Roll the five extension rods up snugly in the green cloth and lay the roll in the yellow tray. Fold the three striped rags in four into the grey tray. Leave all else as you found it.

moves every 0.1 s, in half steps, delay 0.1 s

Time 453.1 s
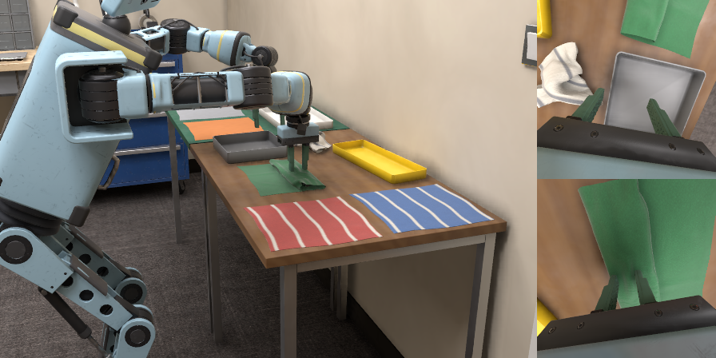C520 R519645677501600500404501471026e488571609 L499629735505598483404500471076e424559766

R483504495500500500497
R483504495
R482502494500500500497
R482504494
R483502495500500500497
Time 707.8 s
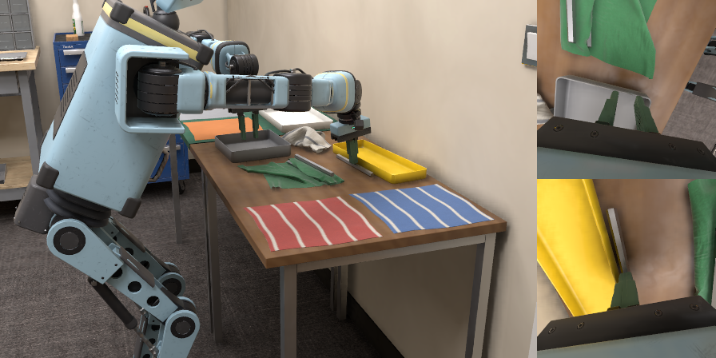C520 R562645693513599506409514460000e512578627 L484631711505599487407500463029e441570784

hold
R500502500
hold
hold
R500504500
hold
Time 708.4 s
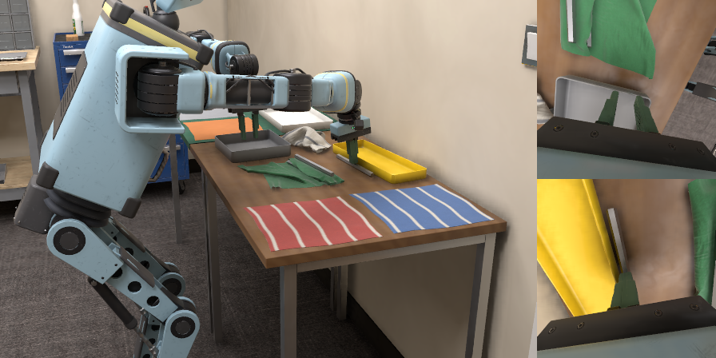C520 R562645693513599506409514460000e512578627 L484631711505599487407500463029e441570784

R497504500
R495504497
R493504498
R495504497
R495504497
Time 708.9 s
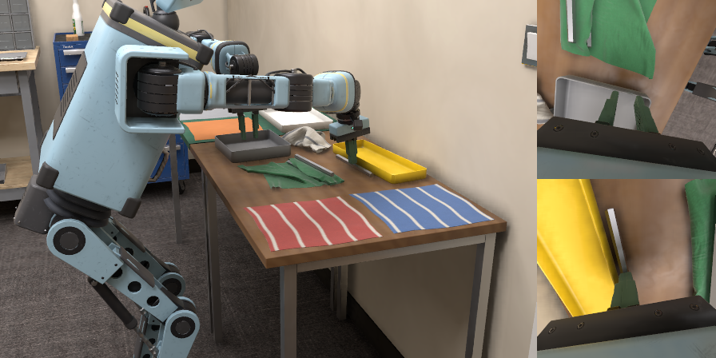C520 R561645693513599506409514460000e513578625 L483631711505599487407500463029e441570784

R492504496
R492504496498498501500
R495504497
R496504498
hold
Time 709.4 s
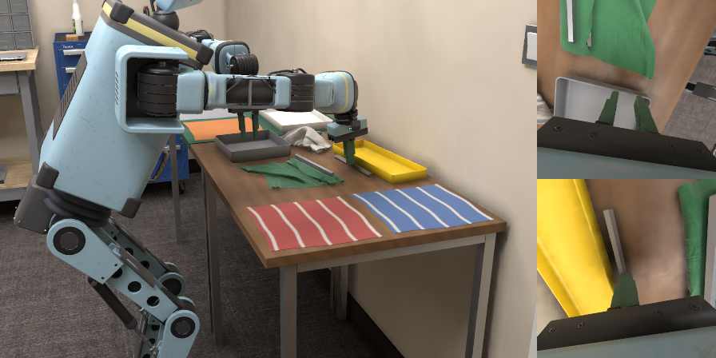C520 R559645692513599505410514459000e514577624 L483631711505599487407500463029e441570784

R499502498
hold
hold
R499498498
R500496500
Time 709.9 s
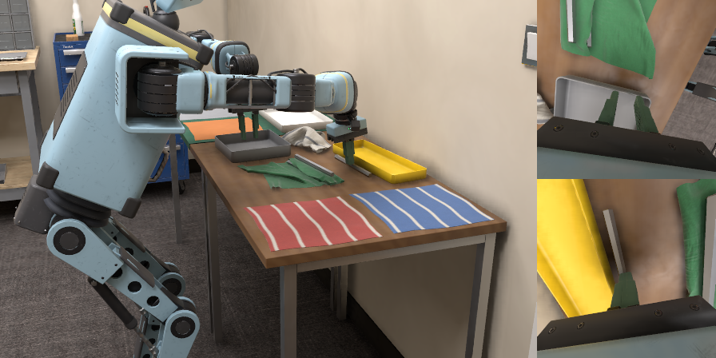C520 R559646692513599505410514459000e514577623 L484631711505599487407500463029e441570784

R504494502
R508494504503500500500
R511496504
R511500504500500500500
R505504503
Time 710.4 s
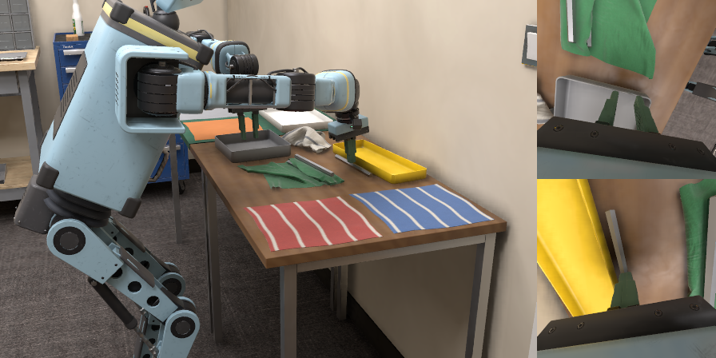C520 R561644692512599506410514459000e513577625 L484631711505599487407500463029e441570784

R502506503
hold
hold
hold
R500502500
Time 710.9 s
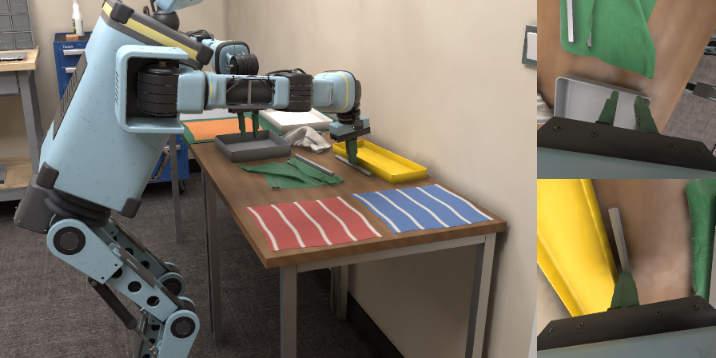C520 R561645693512599506410514459000e513578626 L484631711505599487407500463029e441570784

hold
R500504500
hold
R499504498
R495504497
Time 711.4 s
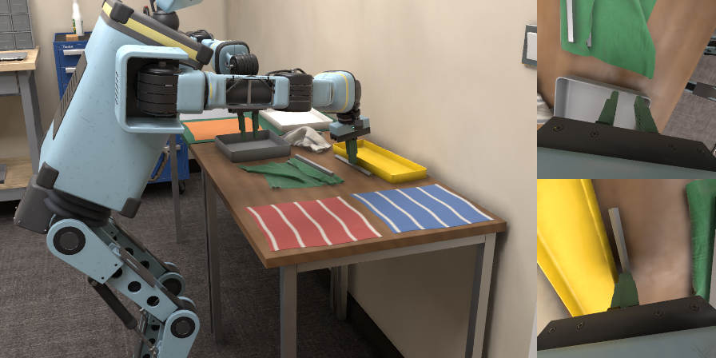C520 R561645693513599506410514459000e513578626 L483631711505599487407500463029e441570784

R492504496
R491504495
R491504495
R491504495
R491504495
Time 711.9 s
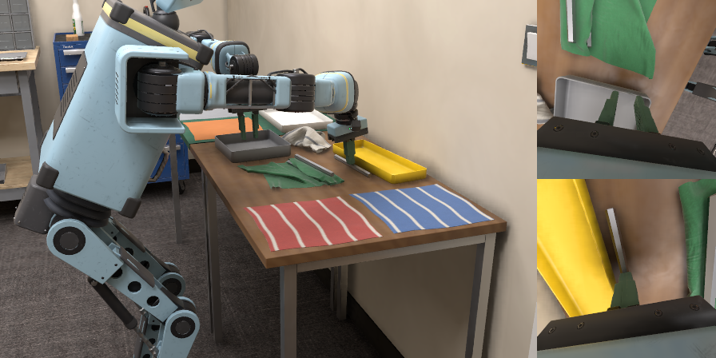C520 R559645692513599506410514459000e514577623 L483631711505599487407500463029e441570784

R491506495
R491504495
R491504495
R495504497
R498504497
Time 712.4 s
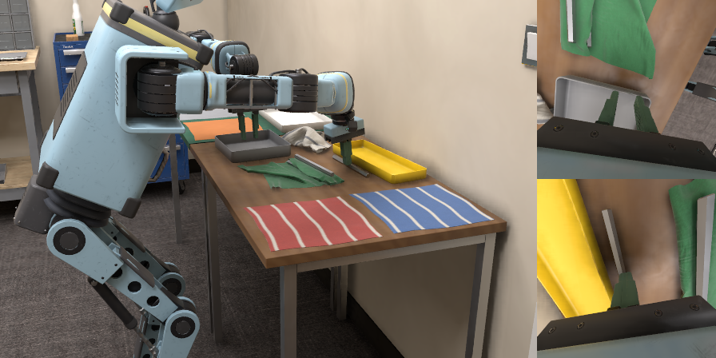C520 R557646691513599506410514459000e516577620 L484631711505599487407500463029e441570784

hold
R499504498
hold
hold
hold
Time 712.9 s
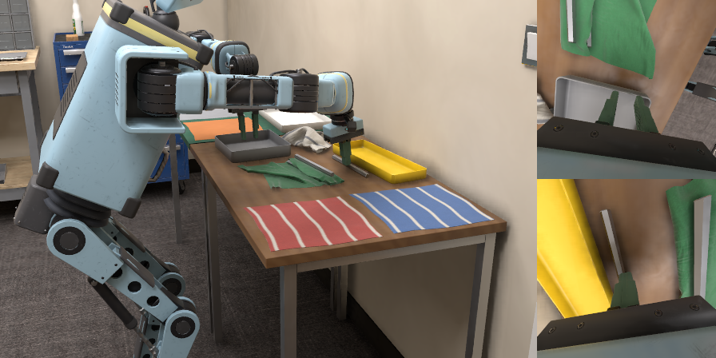C520 R556646691513599506410514459000e516577620 L483631711505599487407500463029e441570784

R500500500500502500500
R500496500499502498510
R500492500500500497507
R500490500502500496510
R502490499502500493500
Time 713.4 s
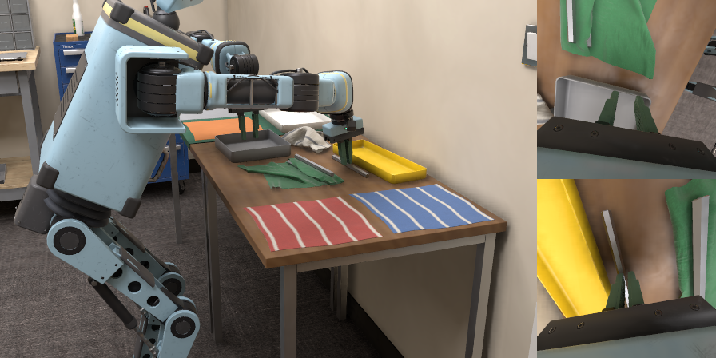C520 R556645691514599506410516460004e516576619 L484631711505599487407500463029e441570784

R501490502502500493509
R501492502503500495500
R501496502503500495505
R503498500502500493500
R504498502502500493503
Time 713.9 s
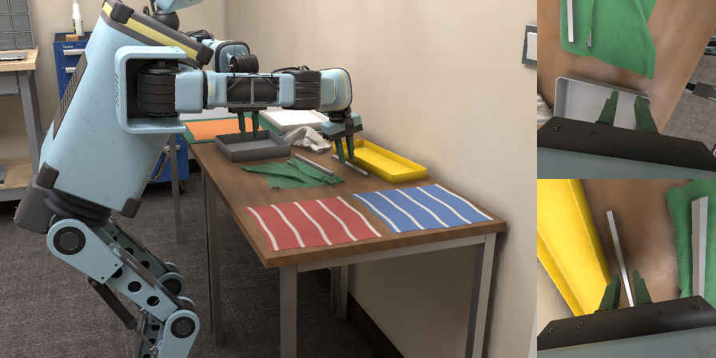C520 R557643691520598509411522461022e517574616 L484631711505599487407500463029e441570784

R503498500503500495500
hold
R500500500
hold
hold
hold
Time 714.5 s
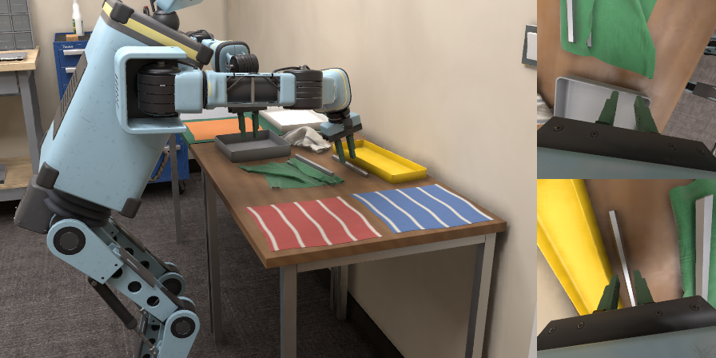C520 R557642691523597510411525461025e518574615 L484631711505599487407500463029e441570784

hold
R501500502
R501500502498500501500
R501502502497500505500
R501502502496500508500
R504504502496500508500
R504504502496500508497
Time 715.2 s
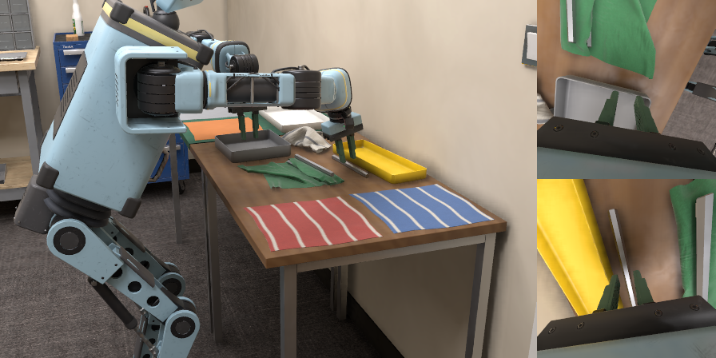C520 R558643691519598508410521461025e516575618 L484631711505599487407500463029e441570784

R501506502496502508500
R501506502496502508500
R501506502496500508500
R503508500496500508500
R501510502
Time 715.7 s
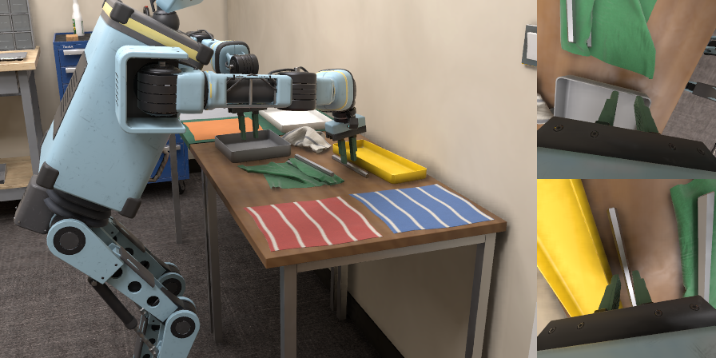C520 R558644692511599504409512460022e514577624 L484631711505599487407500463029e441570784

R500512500
R500512500
R501512502
R501510502
R502508499
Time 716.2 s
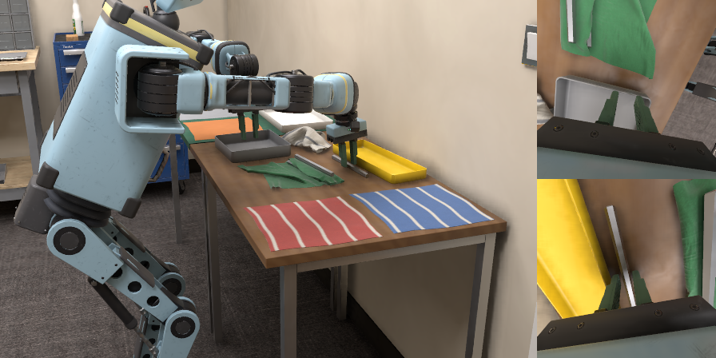C520 R558647692510599504409511460022e513579626 L484631711505599487407500463029e441570784

R502506499
hold
hold
hold
R500500500500500500489
hold
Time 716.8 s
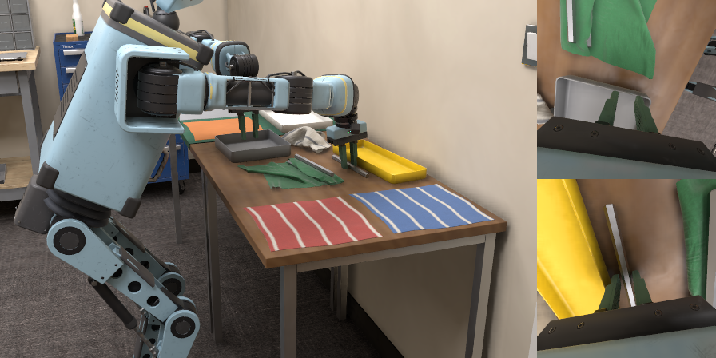C520 R559648692510599504409511460022e513579626 L484631711505599487407500463029e441570784

hold
hold
R500500500500500500493
R500500500500500500493
R500500500500500500493
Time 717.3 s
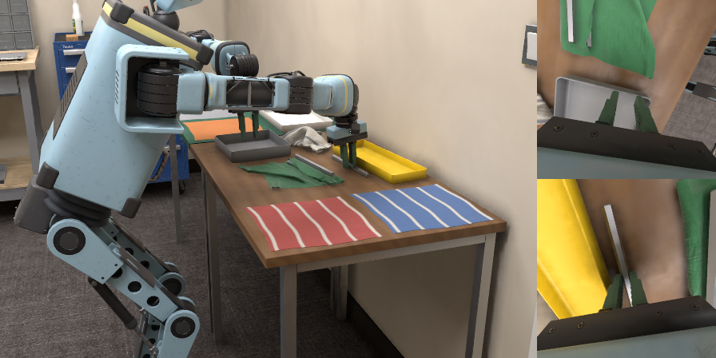C520 R559648692510599504409511460014e513579626 L484631711505599487407500463029e441570784

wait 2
R500490500
R497480500
R493470498501500502500
R489466496
R482462494502498496500
R471464489504496489500
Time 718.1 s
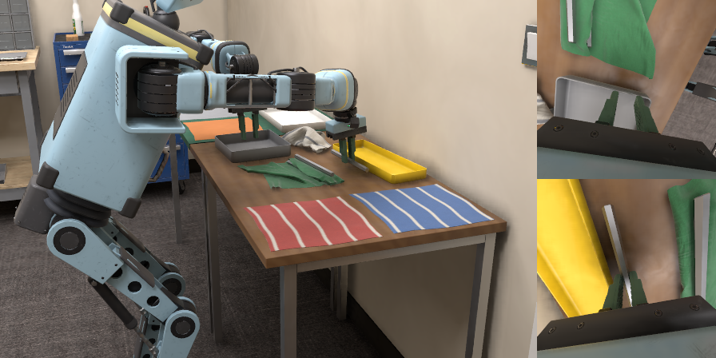C520 R557642692510599505409511460014e515575621 L484631711505599487407500463029e441570784

R462470487506494488500
R456480486506494488500
R455490487507496489500
R453496486505496491500
R452498484505496491500
